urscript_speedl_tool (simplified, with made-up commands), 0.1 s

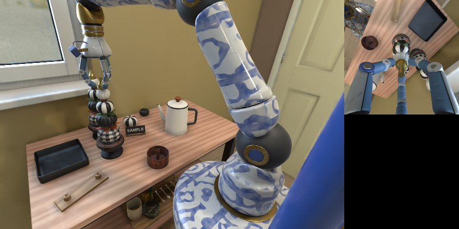R -238 190 568, -1 100 0, -71 0 71, 34, tips 0 -25 146, 22 13 146, -22 12 146. Base. Camera 1258, 2 47 88, 100 -4 0

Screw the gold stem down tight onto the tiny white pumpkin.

speedl(in_tool([0.001, 0.006, 0.000, 0.01, 0.01, -1.99]), a=5)
rq_move(194)
set_thumb([0.000, 0.000, 0.000])
set_index([0.000, 0.000, 0.000])
set_middle([0.000, 0.000, 0.000])
set_base([0.000, 0.000, 0.00])
